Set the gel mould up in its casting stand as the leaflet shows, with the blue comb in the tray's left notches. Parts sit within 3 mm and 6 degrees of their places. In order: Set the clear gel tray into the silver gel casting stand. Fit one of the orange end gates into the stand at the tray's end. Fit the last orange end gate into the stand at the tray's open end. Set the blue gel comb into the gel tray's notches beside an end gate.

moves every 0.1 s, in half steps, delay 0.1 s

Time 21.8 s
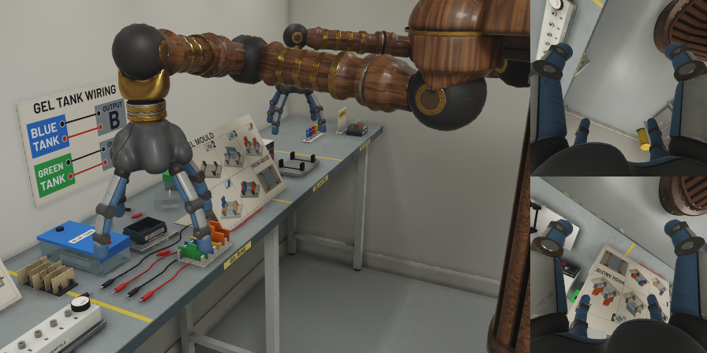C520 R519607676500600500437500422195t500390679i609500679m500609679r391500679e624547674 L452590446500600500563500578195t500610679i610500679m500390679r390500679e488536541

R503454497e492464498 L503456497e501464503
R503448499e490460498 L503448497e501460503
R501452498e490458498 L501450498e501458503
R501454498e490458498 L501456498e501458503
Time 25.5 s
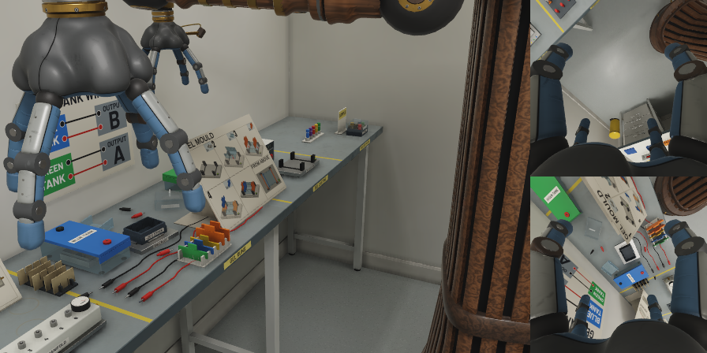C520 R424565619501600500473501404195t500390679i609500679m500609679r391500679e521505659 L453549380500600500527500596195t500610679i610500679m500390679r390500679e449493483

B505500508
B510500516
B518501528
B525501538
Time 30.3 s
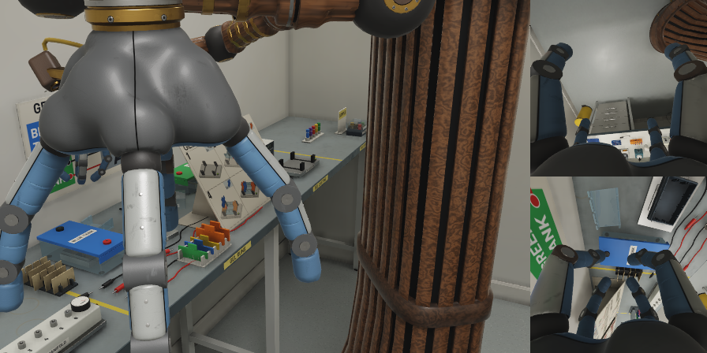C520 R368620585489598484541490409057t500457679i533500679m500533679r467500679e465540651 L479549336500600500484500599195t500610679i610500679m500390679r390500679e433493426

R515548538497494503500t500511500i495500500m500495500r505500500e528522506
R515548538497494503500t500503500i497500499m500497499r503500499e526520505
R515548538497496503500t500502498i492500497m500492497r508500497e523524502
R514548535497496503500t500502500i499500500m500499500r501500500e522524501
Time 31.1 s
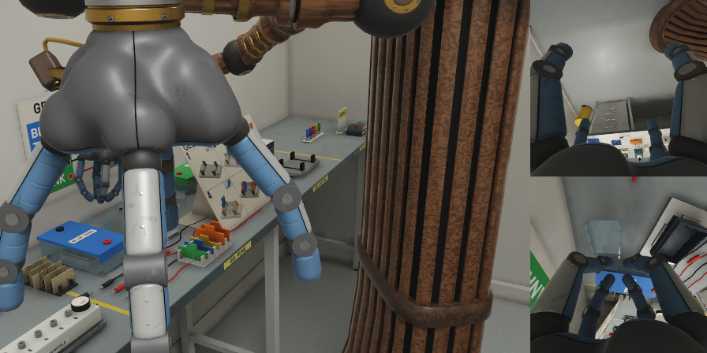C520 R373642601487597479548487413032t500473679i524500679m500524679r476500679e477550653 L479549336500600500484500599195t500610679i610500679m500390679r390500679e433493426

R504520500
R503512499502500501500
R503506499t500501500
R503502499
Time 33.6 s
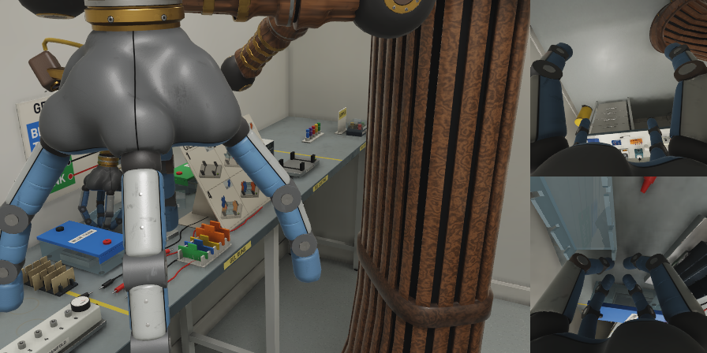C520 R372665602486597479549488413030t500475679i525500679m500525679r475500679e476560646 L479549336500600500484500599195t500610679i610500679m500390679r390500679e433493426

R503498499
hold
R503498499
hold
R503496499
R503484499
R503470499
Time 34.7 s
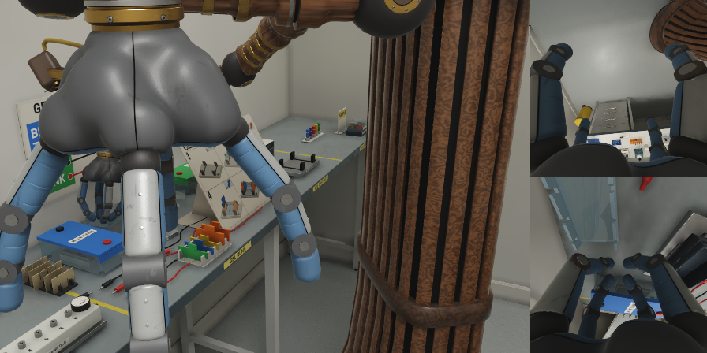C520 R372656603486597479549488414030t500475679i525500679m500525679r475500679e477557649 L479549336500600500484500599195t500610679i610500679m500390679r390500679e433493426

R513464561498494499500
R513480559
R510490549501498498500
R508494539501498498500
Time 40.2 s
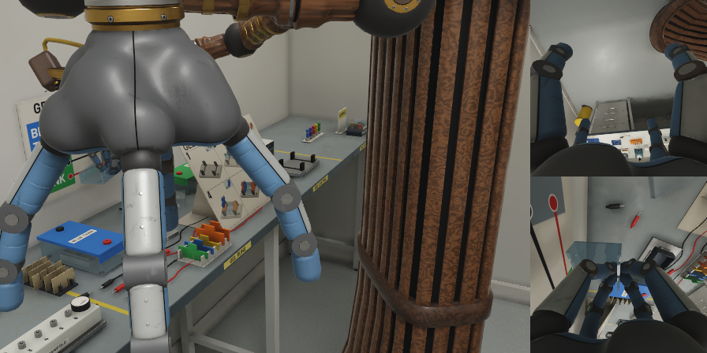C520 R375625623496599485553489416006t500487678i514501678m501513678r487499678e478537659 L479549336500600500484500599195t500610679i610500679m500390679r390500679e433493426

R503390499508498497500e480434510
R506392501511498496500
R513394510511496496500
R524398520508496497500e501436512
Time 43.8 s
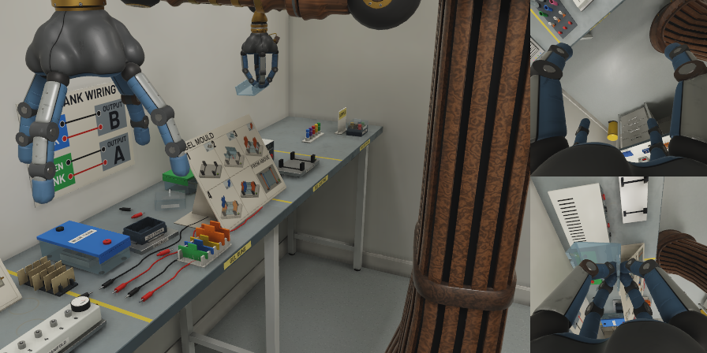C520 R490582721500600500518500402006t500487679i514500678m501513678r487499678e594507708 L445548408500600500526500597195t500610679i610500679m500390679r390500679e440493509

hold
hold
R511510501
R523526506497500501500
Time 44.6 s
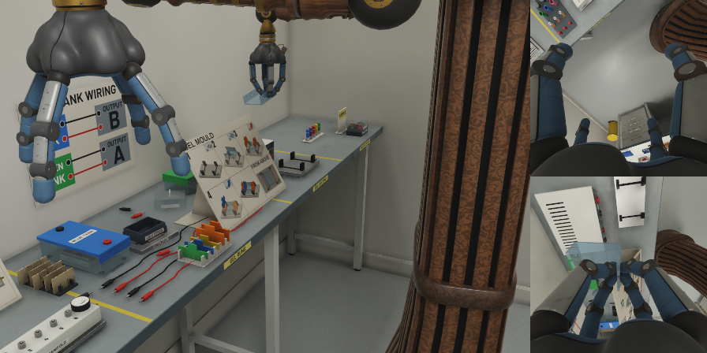C520 R498593725499600496520496402006t500487679i514501678m501513678r487499678e600513707 L445548408500600500526500597195t500610679i610500679m500390679r390500679e440493509

R562582524490496502500e534550485
R562584524489494504500e530552483 L502500496
R564584523488494503500e525546483
R563582525488494501500
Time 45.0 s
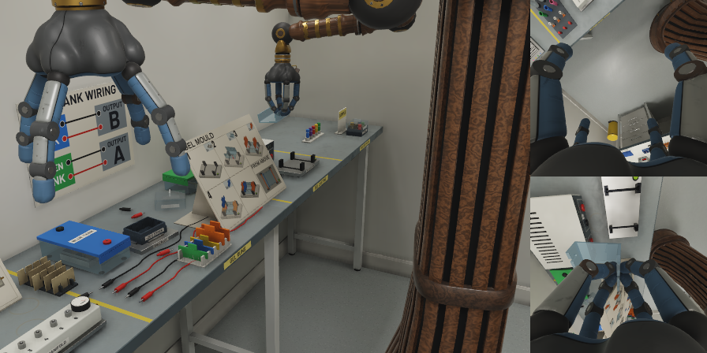C520 R511613730498599486524487404006t500487679i514501678m500513678r487499678e608524703 L445548407500600500526500597195t500610679i610500679m500390679r390500679e440493509

R562582524488494501500
R560582523490496502500
R554574521493498501500
R545562517496498500500e494528493
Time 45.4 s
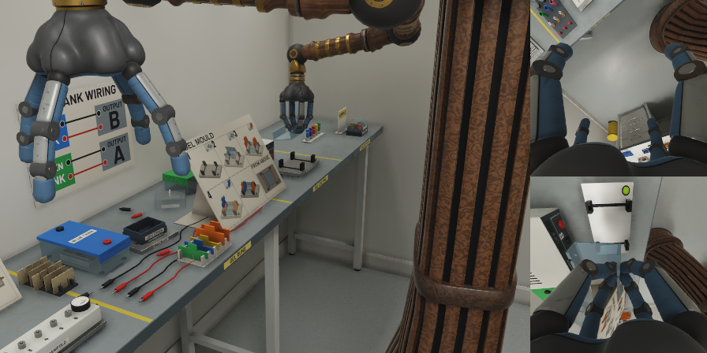C520 R525632736497597477528478406006t500487679i514501678m500513678r487499678e612535699 L445548408500600500526500597195t500610679i610500679m500390679r390500679e440493509

R534550511497498501500
R525540507498498499500
R516530503
R506522501
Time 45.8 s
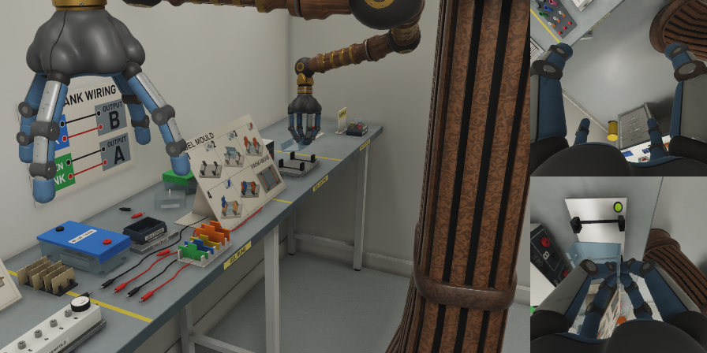C520 R531643739498596473529475408006t500487679i514501678m500513678r487499678e612541697 L445548407500600500526500597195t500610679i610500679m500390679r390500679e440494509

R501514498
R501506498
hold
hold
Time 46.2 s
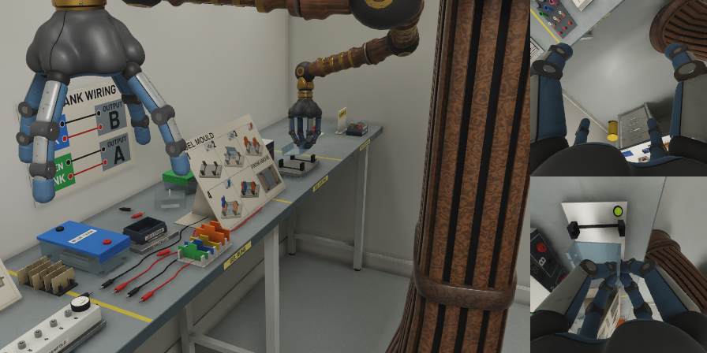C520 R532646739498596474529475408006t500487679i514501678m500513678r487499678e611543696 L445548408500600500526500597195t500610679i610500679m500390679r390500679e440494509

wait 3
R503496497t501511494m493488493r512508493
Rt501511493
Rt501511493
R501498498t501511494
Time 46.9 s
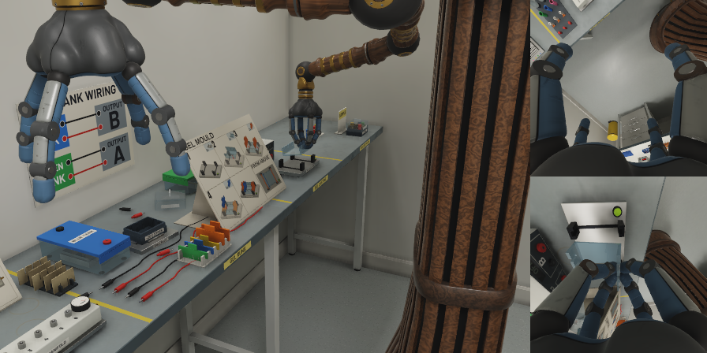C520 R532646739498597474529476408006t500487678i513501678m500513678r487500678e611543696 L445548408500600500526500597195t500610679i610500679m500390679r390500679e440494509

Rt501511494
hold
R503502497500498500500
R505508498t501511494i487492493m492488493
R507510499499498497500t501511494
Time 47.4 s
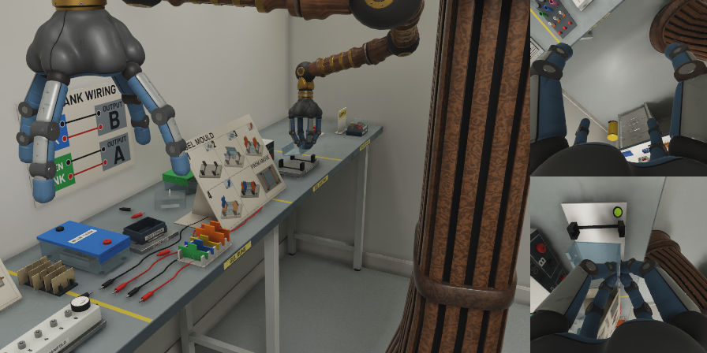C520 R532647739498597474530475408006t500487678i513501678m500513678r487500678e611543696 L445548408500600500526500597195t500610679i610500679m500390679r390500679e440494509

R507510499t501511494
R503514497t501511493r513508492
R503518499t501511493
R499512497502498501500t501511493
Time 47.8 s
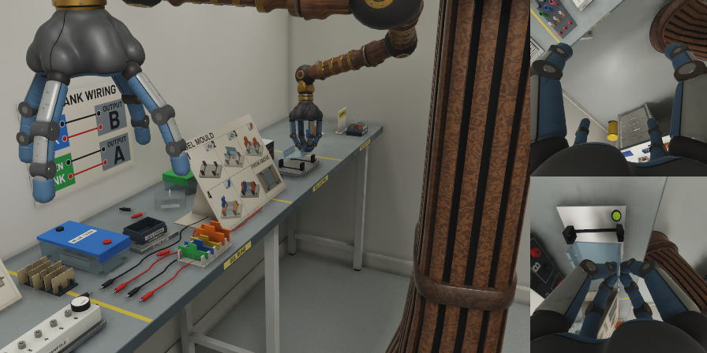C520 R533650739500596473530474408006t500487679i513501678m500513678r487500678e609544696 L445548408500600500526500597195t500610679i610500679m500390679r390500679e440494509

R496504498t501511494
R497500501503500503500t501511494
R497500501504500506500t501511494e506500496
R501502498505500509500t501511493e513502495
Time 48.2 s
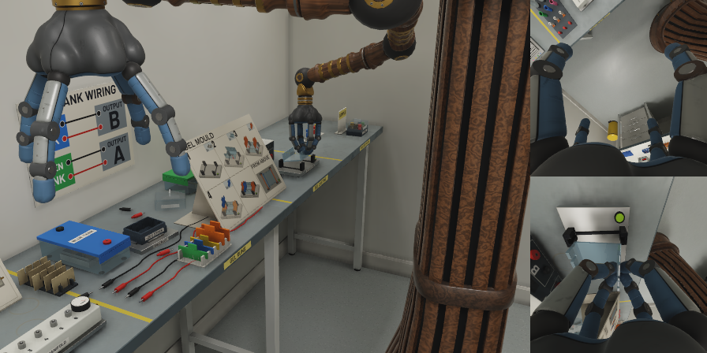C520 R532653740499597474531476408006t500487678i513501678m500513678r487500678e608546696 L445548408500600500526500597195t500610679i610500679m500390679r390500679e440494509

R502504496506500511500t501511494i487491492
R502506496506500511500t501511494
R503506497505500509500t501510494
R503508497505500509500t501510494
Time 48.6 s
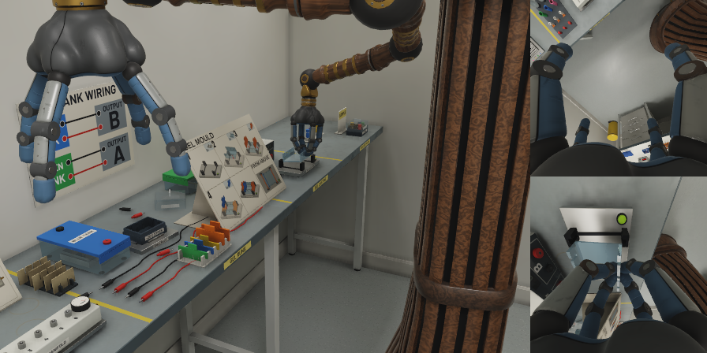C520 R533654740492597478533481407006t500488678i513501678m500514678r487500678e613547694 L445548407500600500526500597195t500610679i610500679m500390679r390500679e440494509

R503510497505500509500t501510494
R503512497503500508500t501510494
R503512497504500506500t501510494
R502512496505500503500t501510494
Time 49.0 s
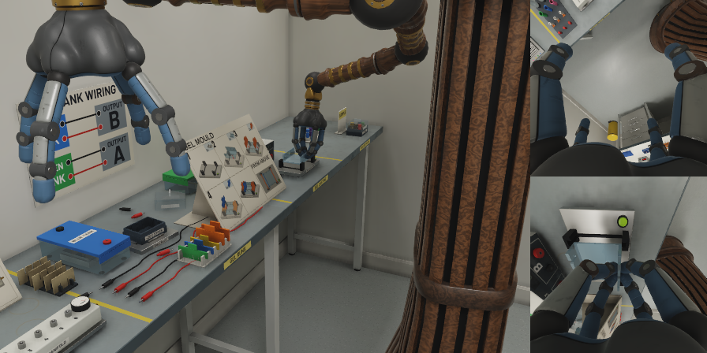C520 R533657740487597480534486407006t500488678i513501678m500514678r487500678e617550691 L445548407500600500526500597195t500610679i610500679m500390679r390500679e440494509

R500510496507500499500t501510494
R500508496507500499500t501510494
R502508496505500498500t501510494
R500504496t501510494
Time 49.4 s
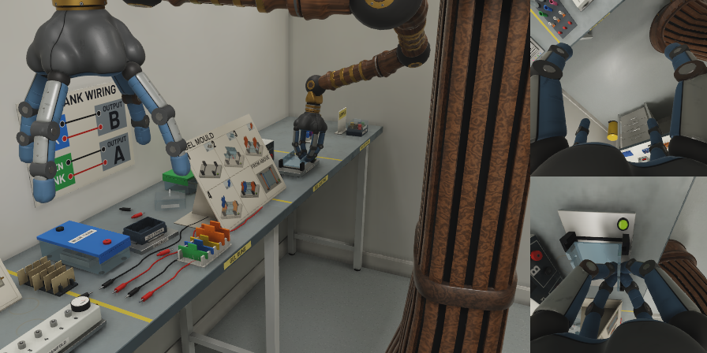C520 R533660739486598484534490406006t500488678i513501678m500514678r487500678e619551690 L445548408500600500526500597195t500610679i610500679m500390679r390500679e440494509

R499500493t501510493
R499498493t501510494
R499498493499500502500t501510494
R500500496497500503500t501510494
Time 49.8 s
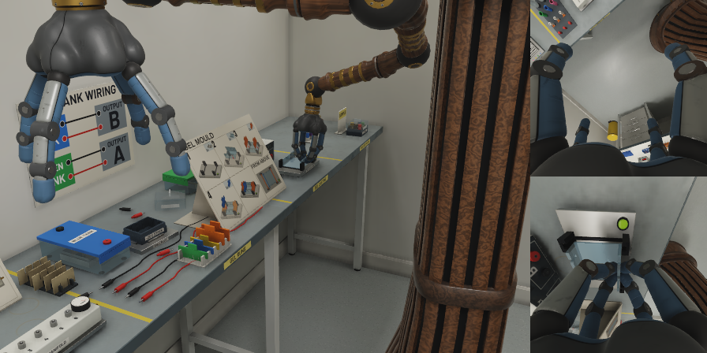C520 R533661739487598485534490406006t500488678i513501678m500514678r487500678e618552689 L445548408500600500526500597195t500610679i610500679m500390679r390500679e440494509

R501502498495500502500t501511494
R501502498495500502500t501511494
R503500499497500503500t501511494
Rt501511494
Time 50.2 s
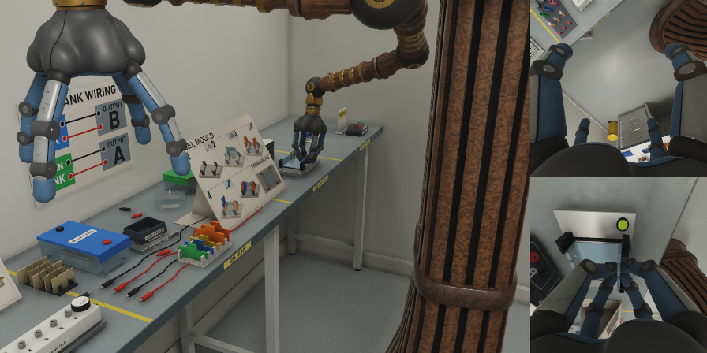C520 R533661739486597482534488407006t500488678i513501678m500514678r487500678e617553689 L445548408500600500526500597195t500610679i610500679m500390679r390500679e440494509

R503498499t501511494
Rt501511494
Rt501510494
Rt501510494
Rt501511494
Rt500496500i503500500m500503500r497500500
hold
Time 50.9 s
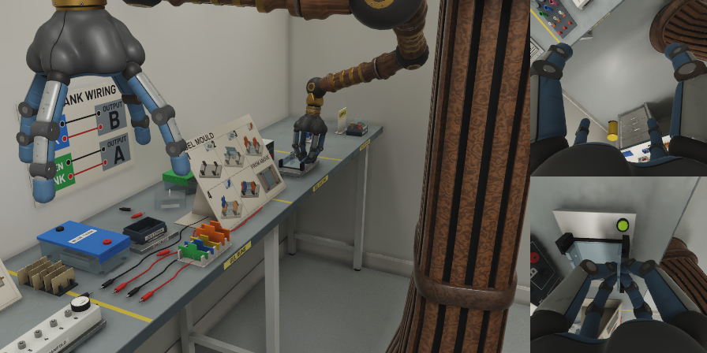C520 R533661739485597481534487407006t500488678i513501678m500514678r487500678e617553689 L445548407500600500526500597195t500610679i610500679m500390679r390500679e440494509

Rt500496500
Rt500496500i503499500m499503500r497501500
Rt500495500i503498500m498503500r497502500
Ri503499500m499503500r497502500
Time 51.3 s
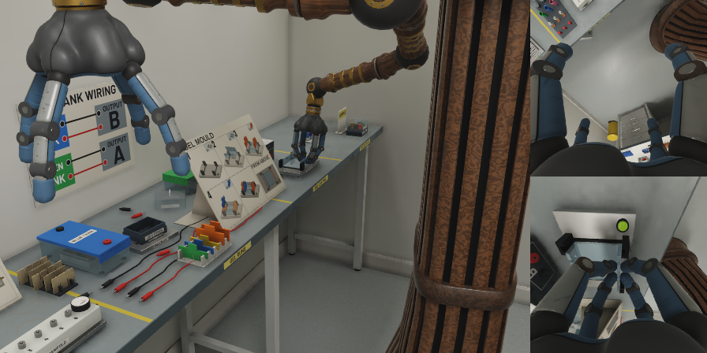C520 R533661739485597482534487407015t500482678i517501678m500517678r484500678e617553689 L445548408500600500526500597195t500610679i610500679m500390679r390500679e440494509

Rt500495500i503500500m500503500r497500500
Rt500495500i503501500m501503500r497499500
Rt500495500i503500500m501503500r497499500
Rt500496500i503500500m500503500r497500500
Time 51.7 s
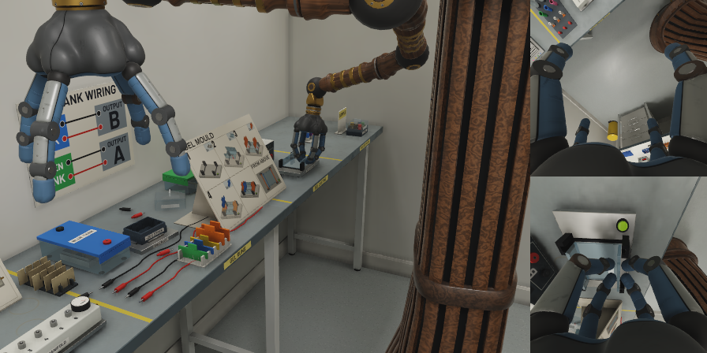C520 R533661739485597482534487407025t500476678i520501678m500520678r480500678e617553689 L445548407500600500526500597195t500610679i610500679m500390679r390500679e440494509

Rt500495500i503499500m500503500r496500501
Rt500494501i503499500m500503500r496500501
Ri503499500m500503500
R501494498i503500500m500503500
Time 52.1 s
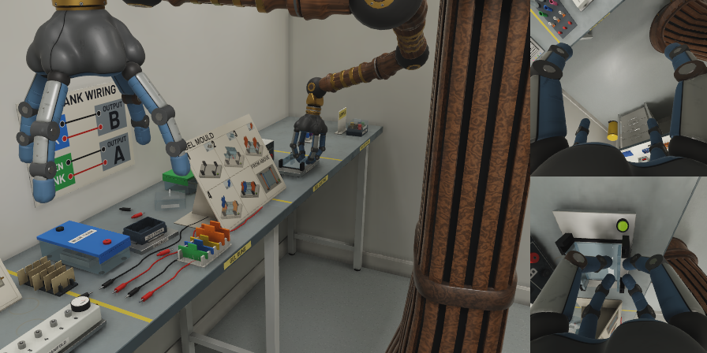C520 R533661739485597482534487407034t500470679i524500678m500524678r476500678e617553689 L445548408500600500526500597195t500610679i610500679m500390679r390500679e440494509

R501480498t500497500i503500500m500503500e498488508
R502464496t500498500i503500500m500503500e507476510
R503444497500502500500t500499500i503500500m500504500
R502426496500506500500t500501500i503500500m500504501
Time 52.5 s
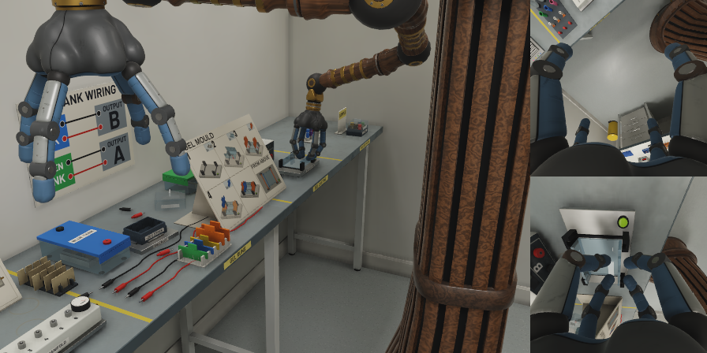C520 R533656739485597482533488407041t500467679i527500678m500527678r475500679e619550690 L445548408500600500526500597195t500610679i610500679m500390679r390500679e440493509

R499408493500514500500t500501500i503500500m500505501
R496398485500520500500i503500500e529454509
R490404473501522498500i503500500e527428517
R484414464501522498500i503500500e519402526
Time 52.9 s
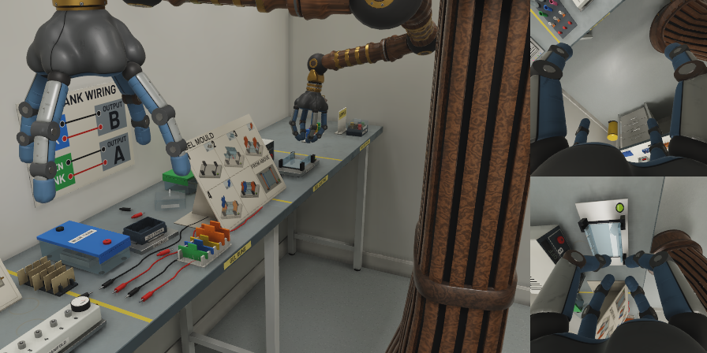C520 R532636737484597485522489403045t500468679i530500678m500532679r475500679e626541691 L445548407500600500526500597195t500610679i610500679m500390679r390500679e440494509

R476426447500526500500i503500500e510396527
R469436428499530497500i503500500e503404521
R463452414499532497500i503500500e495432515
R456470405501534498500i503500499e487454514
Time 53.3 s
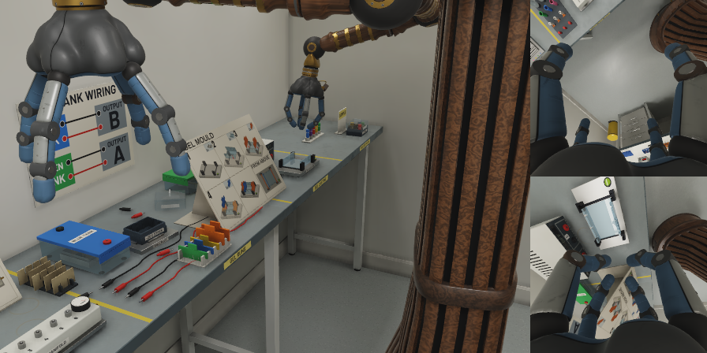C520 R526621725483598490500490401045t500468679i534500678m500532679r475500679e630519695 L445548407500600500526500597195t500610679i610500679m500390679r390500679e440494509

R455486402501536498500i503500499e468452521
R457494403499536497500i503500500e461466522
R460496406499536497500i504500501e461496517
R461498409499536497500i505500501e460520515
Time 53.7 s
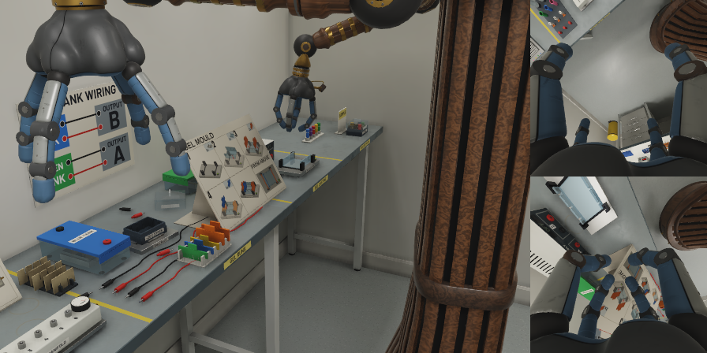C520 R516618704483598496473491404045t500468679i537500677m500532679r475500679e626509699 L445549407500600500526500597195t500610679i610500679m500390679r390500679e440493509

R460498411499536497500e453526516
R461498413499538497500i504500500
R461498413499538497500i504500500
R460498415500536496500i505500500
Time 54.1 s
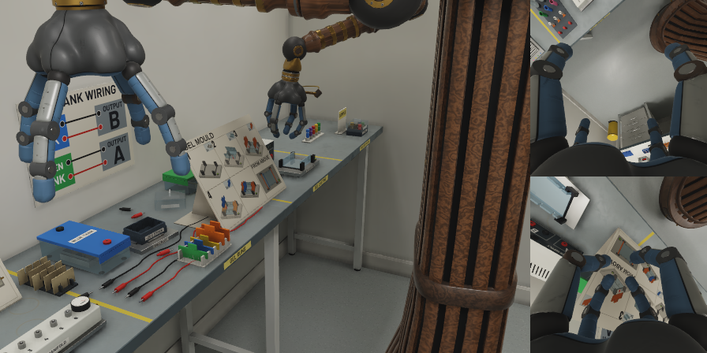C520 R507618685485599500447492416045t500468679i542500678m500532679r475500679e617514702 L445548408500600500526500597195t500610679i610500679m500390679r390500679e440493509

R462498416498536495500i505500501
R462498416497536497500i505500501
R463500417499536497500i505500501
R463498417499538497500i505500500
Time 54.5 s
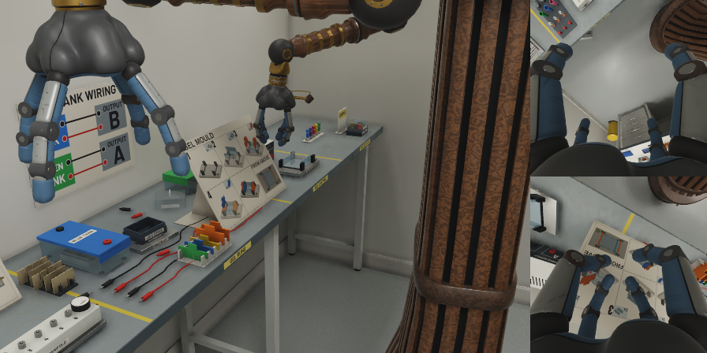C520 R498618667488599503425493434045t500468679i547500679m500533679r475500679e602524704 L445549407500600500526500597195t500610679i610500679m500390679r390500679e440493509

R462498416499538497500i504500500
R463498414497536497500i504500500e403550490
R463498414497536497500i505500500
R462498416497536497500i505500500
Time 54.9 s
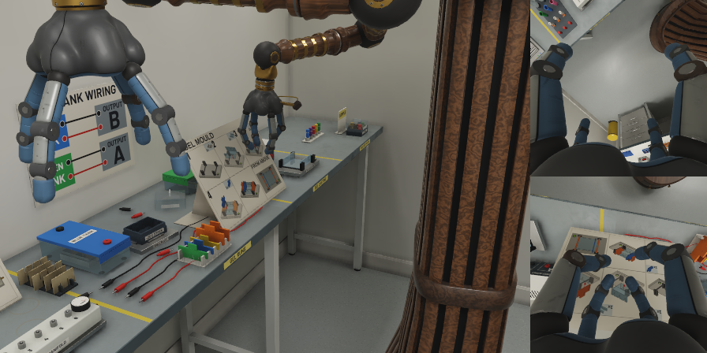C520 R489618648492600505409495459045t500468679i552500679m500533679r475500679e584536703 L445549407500600500526500597195t500610679i610500679m500390679r390500679e440493509

R461500413497536497500i505500500
R459500413499536497500i505500500
R460500411498536499500
R460498406496536498500e407548453
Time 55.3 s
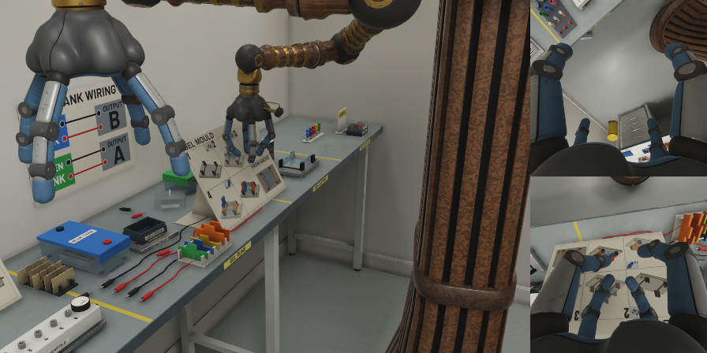C520 R480618629496600505401497486045t500468679i558500679m500533679r475500679e563549697 L445549407500600500526500597195t500610679i610500679m500390679r390500679e440493509

R458498406496536498500e404544447
R457500403496536498500e397520450
R457506403497534501500e399504451
R456514405497532501500e412518442
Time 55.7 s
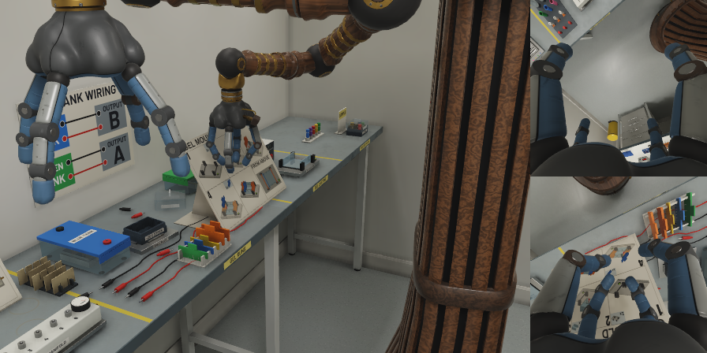C520 R470618608500600503401499514045t500468679i560500679m500533679r475500679e541557686 L445549407500600500526500597195t500610679i610500679m500390679r390500679e440494509

R458530410496530500500e432538433
R463548419496528500500e450546431
R472560436497524503500e471544443
R482566458498520504500e492540459
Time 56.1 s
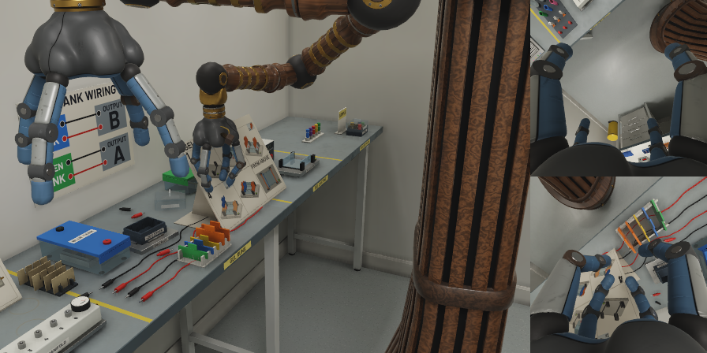C520 R461627588502600501407501536045t500468679i560500679m500533679r475500679e525564671 L445549407500600500526500597195t500610679i610500679m500390679r390500679e440493509

R492564479498514504500e506532472
R498554495497510503500e514524484
R499542502
R501530503499502502500
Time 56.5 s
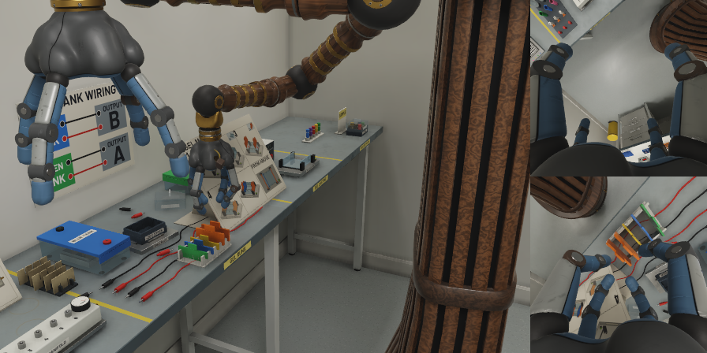C520 R459640584501600500411501546045t500468679i560500679m500533679r475500679e525571664 L445549407500600500526500597195t500610679i610500679m500390679r390500679e440493509

R503520503
R504512502
hold
R502500501
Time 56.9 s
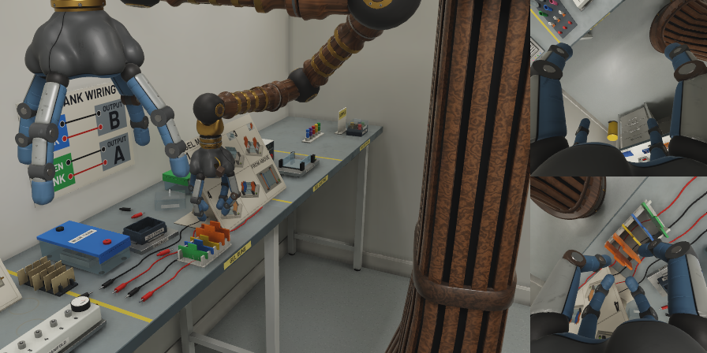C520 R459644584500600500411500546045t500468679i560500679m500533679r475500679e526573663 L445549407500600500526500597195t500610679i610500679m500390679r390500679e440493509

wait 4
R504500502
R503500503
hold
hold
Ri505500500
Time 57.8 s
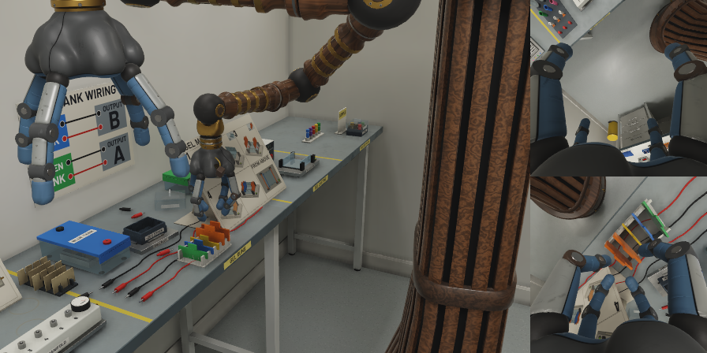C520 R459644584500600500411500546045t500468679i560500679m500533679r475500679e527573664 L445549407500600500526500597195t500610679i610500679m500390679r390500679e440493509

Ri507500501
Ri507500501
Ri506500500
Ri505500500
Ri504500499
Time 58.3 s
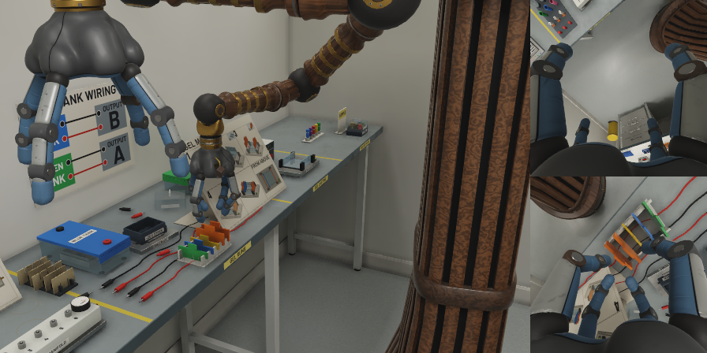C520 R459644584500600500411500546045t500468679i567500680m500533679r475500679e527573664 L445549407500600500526500597195t500610679i610500679m500390679r390500679e440493509

Ri504500499
hold
Ri502500500
hold
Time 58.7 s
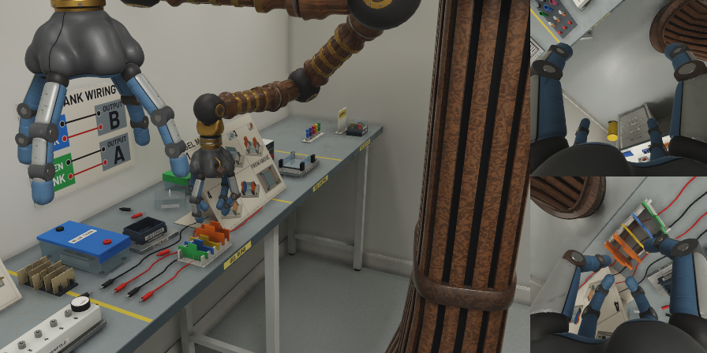C520 R459644584500600500411500546045t500468679i572500679m500533679r475500679e527573664 L445549407500600500526500597195t500610679i610500679m500390679r390500679e440493509

hold
R503504499
R502512496
R502528496
R501540498500498500500
